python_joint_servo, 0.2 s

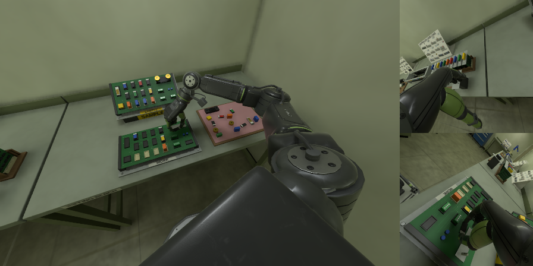R joints 64 52 -64 91 103 -72 -54, 478 -205 59, 0 -1 -100, 9 100 -1, 15, tips 15 27 124, 15 69 125, 7 43 70, -10 40 62, -20 39 56. L joints 66 73 -33 116 71 -98 42, 438 379 263, -1 0 -100, -98 -20 1, 96, tips 15 12 123, 21 -106 124, 4 -106 125, -13 -107 122, -28 -104 102. Torso joints 373. Base. Head -36 51. Camera 83 -45 525, 51 -38 -77, -59 -80 0
right.servo_j([1.122, 0.915, -1.125, 1.595, 1.802, -1.250, -0.935])
right.gripper.move(0.015)
right.move_thumb(0.015, 0.027, 0.124)
right.move_index(0.015, 0.069, 0.125)
right.move_middle(0.007, 0.043, 0.070)
right.move_ring(-0.010, 0.040, 0.062)
right.move_little(-0.020, 0.039, 0.056)
left.servo_j([1.155, 1.282, -0.571, 2.019, 1.235, -1.717, 0.742])
left.gripper.move(0.096)
left.move_thumb(0.015, 0.012, 0.123)
left.move_index(0.021, -0.106, 0.124)
left.move_middle(0.004, -0.106, 0.125)
left.move_ring(-0.013, -0.107, 0.122)
left.move_little(-0.028, -0.104, 0.102)
torso.move(0.373)
base.move(0.000, 0.000, 0.000)
head.move(-0.637, 0.884)

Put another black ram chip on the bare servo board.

right.servo_j([1.171, 0.754, -1.133, 1.428, 1.859, -1.456, -1.231])
right.gripper.move(0.000)
right.move_thumb(0.015, 0.035, 0.122)
right.move_index(0.016, 0.060, 0.123)
right.move_middle(0.007, 0.043, 0.067)
right.move_ring(-0.010, 0.040, 0.059)
right.move_little(-0.021, 0.039, 0.054)
left.servo_j([1.154, 1.285, -0.570, 2.021, 1.237, -1.716, 0.742])
